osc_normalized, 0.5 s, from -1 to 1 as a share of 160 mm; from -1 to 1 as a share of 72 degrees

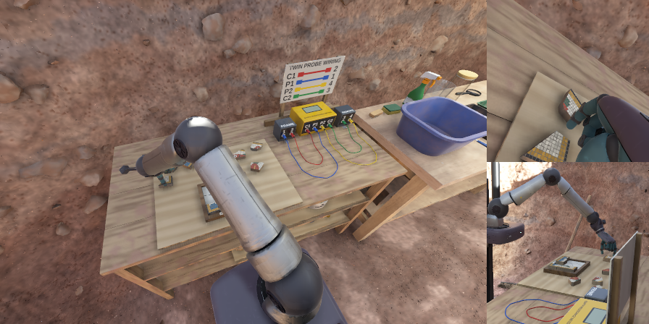R 649 274 61, -1 0 -100, 98 -21 -1, 40, tips 15 9 124, 15 84 126, 6 44 74, -10 40 66, -22 39 60. Base. Camera 17 129 783, 62 -23 -75, -34 -94 0

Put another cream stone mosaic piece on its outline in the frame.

[0.001, -0.004, -0.016, 0.000, 0.000, 0.000, 0.17, 0.000, 0.000, 0.000, 0.000, 0.000, 0.000, 0.000, 0.000, 0.000, 0.000, 0.000, 0.000, 0.000, 0.000, 0.000, 0.000, 0.000, 0.000]
